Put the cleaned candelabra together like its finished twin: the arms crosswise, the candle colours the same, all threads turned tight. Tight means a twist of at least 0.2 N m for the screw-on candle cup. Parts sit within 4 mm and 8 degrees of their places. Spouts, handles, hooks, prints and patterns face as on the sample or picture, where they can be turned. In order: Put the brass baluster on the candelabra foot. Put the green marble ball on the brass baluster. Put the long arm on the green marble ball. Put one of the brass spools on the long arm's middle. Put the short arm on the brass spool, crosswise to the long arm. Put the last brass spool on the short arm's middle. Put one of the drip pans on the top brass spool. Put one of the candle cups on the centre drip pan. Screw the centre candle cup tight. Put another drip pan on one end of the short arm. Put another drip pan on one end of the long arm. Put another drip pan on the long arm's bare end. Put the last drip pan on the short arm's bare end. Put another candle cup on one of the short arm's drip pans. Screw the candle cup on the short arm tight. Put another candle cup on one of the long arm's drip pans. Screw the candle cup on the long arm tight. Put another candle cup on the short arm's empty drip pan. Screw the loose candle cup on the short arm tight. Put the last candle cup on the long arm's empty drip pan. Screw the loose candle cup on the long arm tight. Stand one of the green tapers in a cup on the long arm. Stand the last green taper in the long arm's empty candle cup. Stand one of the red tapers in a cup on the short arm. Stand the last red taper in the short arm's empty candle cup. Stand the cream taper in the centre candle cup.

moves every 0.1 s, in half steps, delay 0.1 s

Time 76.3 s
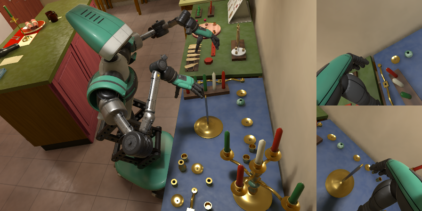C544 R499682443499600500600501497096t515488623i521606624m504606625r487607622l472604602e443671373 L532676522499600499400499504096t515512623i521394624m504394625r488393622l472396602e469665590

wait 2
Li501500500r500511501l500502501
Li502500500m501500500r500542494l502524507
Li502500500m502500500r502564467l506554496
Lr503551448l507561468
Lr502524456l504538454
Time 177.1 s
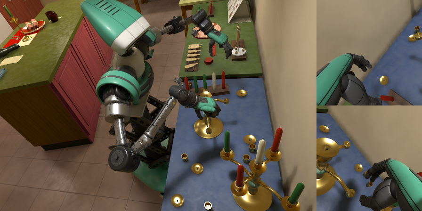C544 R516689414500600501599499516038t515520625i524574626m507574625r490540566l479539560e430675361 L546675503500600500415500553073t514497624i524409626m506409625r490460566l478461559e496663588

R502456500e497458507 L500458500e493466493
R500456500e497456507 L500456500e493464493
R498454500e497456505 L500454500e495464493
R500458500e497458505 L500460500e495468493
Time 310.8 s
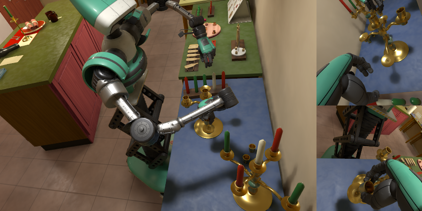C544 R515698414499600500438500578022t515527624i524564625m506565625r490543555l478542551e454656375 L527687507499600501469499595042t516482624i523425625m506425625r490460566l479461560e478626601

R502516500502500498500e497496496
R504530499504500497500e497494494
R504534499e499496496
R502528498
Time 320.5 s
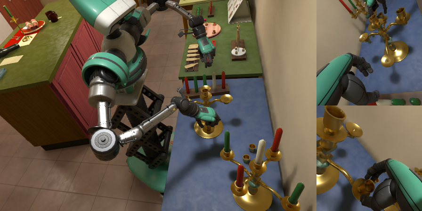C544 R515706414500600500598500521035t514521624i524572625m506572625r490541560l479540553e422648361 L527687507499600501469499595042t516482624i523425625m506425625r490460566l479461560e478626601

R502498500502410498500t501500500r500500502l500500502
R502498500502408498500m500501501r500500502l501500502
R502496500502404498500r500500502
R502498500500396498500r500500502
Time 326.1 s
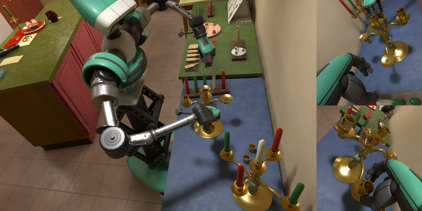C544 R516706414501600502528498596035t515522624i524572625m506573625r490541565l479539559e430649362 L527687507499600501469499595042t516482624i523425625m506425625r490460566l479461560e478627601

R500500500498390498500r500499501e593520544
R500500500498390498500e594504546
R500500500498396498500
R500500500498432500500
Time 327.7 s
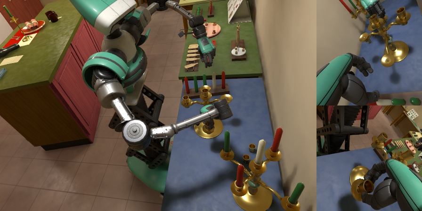C544 R516706414500600501471499596024t515528624i523568625m506567624r490540564l479539558e448652370 L527687507499600501469499595042t516482624i523425625m506425625r490460566l479461560e478626601

R496498501502610500500t501511498i499493499m500495499r500500497l501500497
R498498502502610500500
R498498502502606502500r500500497l500500498
R498500502502598502500t502512497m500494498r500500497l500500498
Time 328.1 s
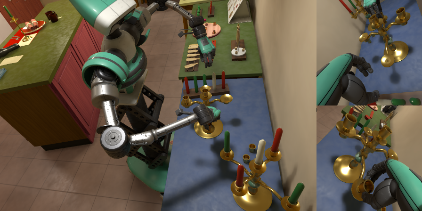C544 R516706414501600501544499590023t514528624i523567625m506566625r490540561l479539555e431649362 L527687507499600501469499595042t516482624i523425625m506425625r490460566l479461560e478626601

R498500500502592500500
R498500500502590500500r500501498l500501498
R498502502500588500500
R498502502500592502500
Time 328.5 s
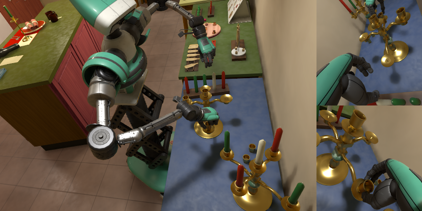C544 R515706414501600502589499546023t514528624i523567625m506566625r491540558l479540552e422643360 L527687507499600501469499595042t516482624i523425625m506425625r490460566l479461560e478626601

R500500500500598500500t503512497r499501499l500501499
R500500500502604500500
R500500500500608500500
R502500500500610500500r500501499l500501499e574562535
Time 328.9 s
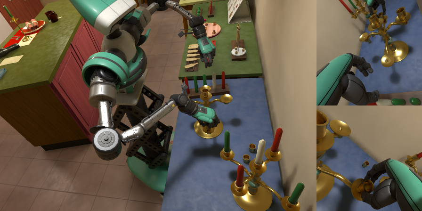C544 R515706414501600502598499481023t515528624i523567625m507566624r490541557l478541551e424648361 L527687507499600501469499595042t516482624i523425625m506425625r490460566l479461560e478626601

R502500498500610502500
R502500498500610502500
R502502498500610502500
R502502498498588502500t500513496m499497499r500501500e570532550
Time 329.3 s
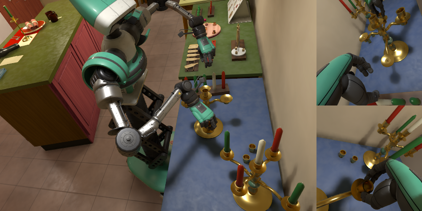C544 R515706414502600502559501419023t516527624i523567625m507565624r490542556l478542551e438660369 L527687507499600501469499595042t516482624i523425625m506425625r490460566l479461560e478626601

R500500498498548502500
hold
hold
hold
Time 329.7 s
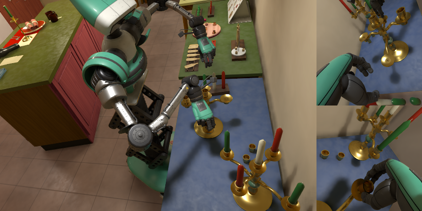C544 R516706414501600501532501405023t515527624i523566625m506565624r490543556l478542551e447664375 L527687507499600501469499595042t516482624i523425625m506425625r490460566l479461560e478626601

R500500498500496500500t501507499i500497500m500498500
R502498498500492500500t499500500i500499500m500499500
R500498498498484500500t500499500i500501500m500501500
R500500498498474500500t500499500i500502500m500502500
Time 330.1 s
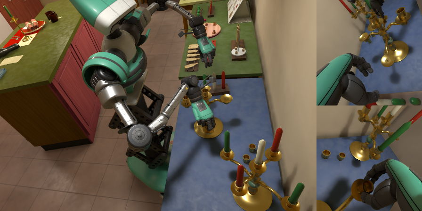C544 R516706414501600501536501407025t515526624i523567625m506565625r490543556l478542551e447664375 L527687507499600501469499595042t516482624i523425625m506425625r490460566l479461560e478626601

R500500498500442500500t500499500i500503500m500503500
R500500500500408500500t500498500i500503500m500503500
R498498500500390498500t499498500m500503500
R498498500500386498500e415426446
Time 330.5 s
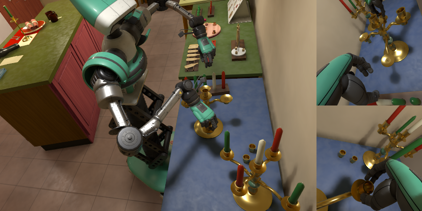C544 R516706414501600501573500432031t515524624i523570625m506569625r490543556l478542551e440659369 L527687507499600501469499595042t516482624i523425625m506425625r490460566l479461560e478626601

R498498500500384498500t500499500i500501500m500502500r500499502l500499501
R500498500500386498500t500499500i500501500r500499504l501497503
R500498502502394498500i500501500m500502500l501498505
R502496500502404498500t500499500i500501500m501501501r500499506
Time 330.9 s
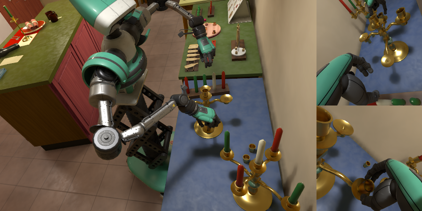C544 R515706414500600501600500503033t515522624i523571625m506571625r490542559l478540553e425646361 L527687507499600501469499595042t516482624i523425625m506425625r490460566l479461560e478626601

R502496500501410496500m501501501r500499505l500500502
R502498500502414498500r500499505l500501503
R502498500502414498500r500500502e523500502
R502498502502408498500r500500502l500500503
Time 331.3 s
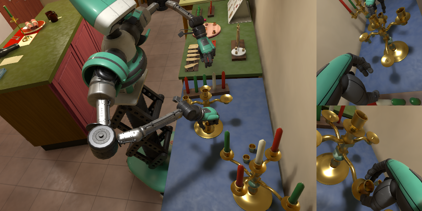C544 R515706414500600501580499560035t515522624i523572625m507572626r490540565l478540557e422643360 L527687507499600501469499595042t516482624i523425625m506425625r490460566l479461560e478626601

R502498500500400498500
R500496502500392498500
R500498502500388498500
R500500502500386498500
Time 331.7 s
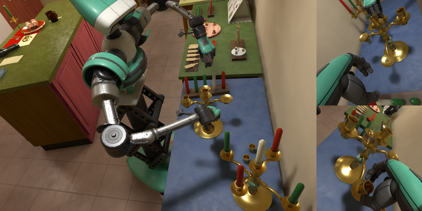C544 R516706414501600501523498597035t515522624i523572625m507572626r490540566l478539559e432646362 L527687507499600501469499595042t516482624i523425625m506425625r490460566l479461560e478627601

R500500500500386498500e594516546
R500500500498386498500e594500548
R500500500498386498500
R500500500496412501500
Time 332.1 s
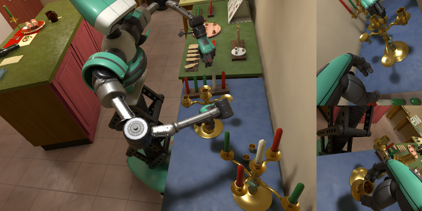C544 R516706414501600503447499585035t515522624i523572625m507572626r490540566l478539559e450650370 L527687507499600501469499595042t516482624i523425625m506425625r490460566l479461560e478626601

R500498500498454500500
hold
hold
hold
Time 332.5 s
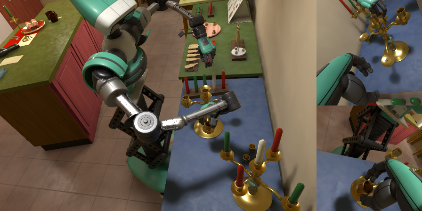C544 R516706414501600502425499566035t515522624i523572625m507572626r490541566l478539559e458650375 L527687507499600501469499595042t516482624i523425625m506425625r490460566l479461560e478627601

R500500500498504500500t500503500i500497500m500496500
R500500500498510500500t500509500i500491500m500490500
R500502500500516500500t500512500i500488500m500488500
R498502500500526500500t501504499i500499499m500499499r500500499
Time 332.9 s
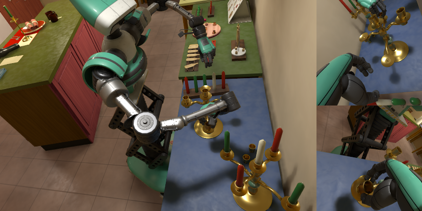C544 R516706414500600501428499569026t515526625i523567626m507566626r490541566l478539559e458650375 L527687507499600501469499595042t516482624i523425625m506425625r490460566l479461560e478627601

R498502498500556500500t501508498i500500499m499499498r500500497l501500498e460496473
R500502498500588502500t502515495i499498498m499497496
R498500498502606502500t502514496m499496498r500500497l501500497
R498500498502610502500t502514497i499493499m500493498r500500497
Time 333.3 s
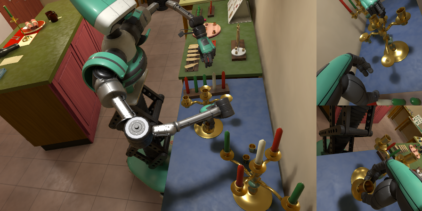C544 R516706414500600501463499593024t515528624i524567625m506566624r490540564l479539557e451650370 L527687507499600501469499595042t516482624i523425625m506425625r490460566l479461560e478626601

R496498501502610502500l500500498e409474456
R498498500502610502500t502512497r500500497l500500498
R498500500502608500500t502513497r500500497l500501498
R498500500502602500500
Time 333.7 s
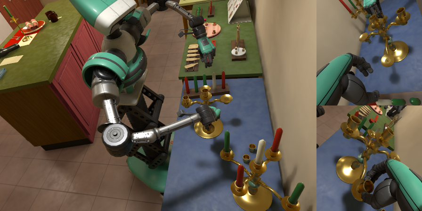C544 R516706414500600501537499593024t514528624i523566625m506566625r490540560l479540555e434646362 L527687507499600501469499595042t516482624i523425625m506425625r490460566l479461560e478627601

R498500500502596500500r500501497l500501498
R498500500502590502500
R498500500502586502500
R498502502500588500500i499493498r499501499l500501498e490514502
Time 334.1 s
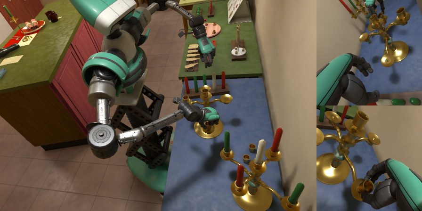C544 R516706413500600502585499552023t515528624i524567626m506566625r491541557l479541552e423641359 L527687507499600501469499595042t516482624i523425625m506425625r490460566l479461560e478627601

R498502500500592500500
R498500500500598500500
R500500500500604500500r500501499
R500500500500610500500
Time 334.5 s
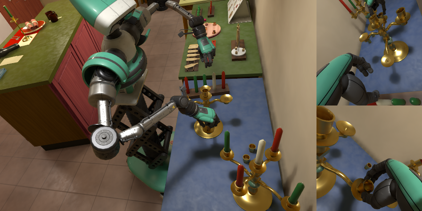C544 R515706414501600502600500491023t515528624i524567625m506566625r490542557l478542551e423645360 L527687507499600501469499595042t516482624i523425625m506425625r490460566l479461560e478626601

R500500498500608500500
R500500498500578500500
hold
R502500498498510500500
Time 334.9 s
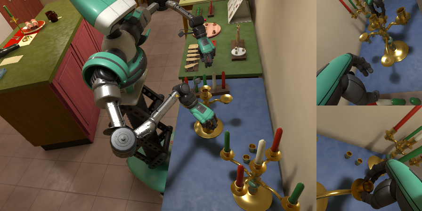C544 R515706414502600502576500435023t515528624i524566625m506566625r490543556l478542551e435656366 L527687507499600501469499595042t516482624i523425625m506425625r490460566l479461560e478626601

hold
hold
R502500498500496500500t500508498i499496499m500497499
R502500498500492500500t500501500i500499500m500499500
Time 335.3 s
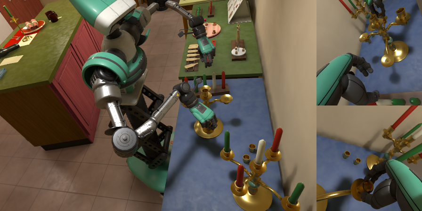C544 R515706414502600501575500434023t515527624i524566625m506565625r490543556l478542551e436657367 L527687507499600501469499595042t516482624i523425625m506425625r490460566l479461560e478626601

R500498500500484500500t500499500i500501500m500501500
R500500500500472500500t500499500i500502500m500502500
R500500500500442500500t500499500i500503500m500503500
R500500500500412498500t500498500i500503500m500503500
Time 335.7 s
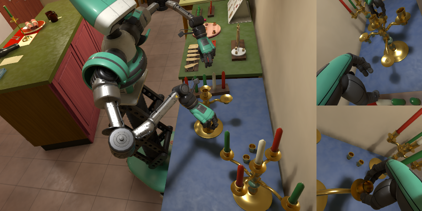C544 R516706414501600501584500446027t516525625i523568625m506567625r490543556l478542551e434655365 L527687507499600501469499595042t516482624i523425625m506425625r490460566l479461560e478626601

R498498500500394498500t500496500i500504500m500505500r500499502l500499502
R498498500500392498500r500499504l500499503
R500498500500398498500r500497505l501498506
R500498500500406498500r500499506l500499504
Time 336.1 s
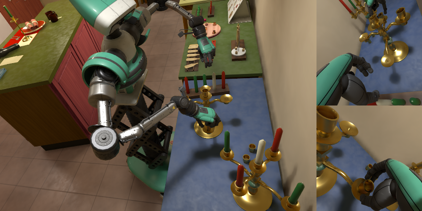C544 R515706414500600501599499513035t515521625i523572625m506572625r490541559l478541553e423646360 L527687507499600501469499595042t516482624i523425625m506425625r490460566l479461560e478626601

R502498502502412498500r500500504
R502498502502412498500r500501503l500500502
R502498502502412498500r500500502
R500498500500404498500r500500502
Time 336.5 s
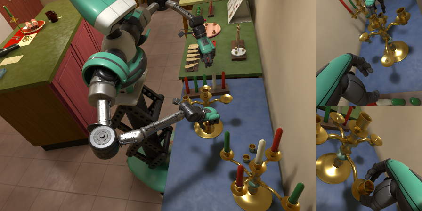C544 R515706414501600501573499568036t515521625i523572625m506572625r490541564l478540557e423644360 L527687507499600501469499595042t516482624i523425625m506425625r490460566l479461560e478626601

R500498500500396498500l500500502
R500498500500390498500r500500501e580530528
R500498502500390498500l501500501
R500500502500390498500
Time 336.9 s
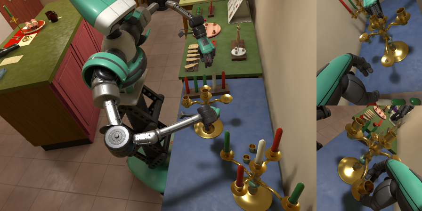C544 R516706414501600502511498599036t515521625i523572625m506572625r490541566l478540559e434649363 L527687507499600501469499595042t516482624i523425625m506425625r490460566l479461560e478626601

R500500500498390498500
R500502500498390498500l500499501e589504551
R500500500496396499500
R500500500496432501500
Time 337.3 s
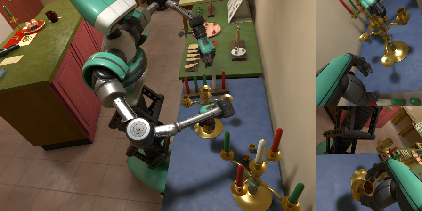C544 R516706414501600503440498580036t515521625i523572625m506572625r490540566l479539560e451653372 L527687507499600501469499595042t516482624i523425625m506425625r490460566l479461560e478626601

R498500500496470501500
hold
hold
R500500498
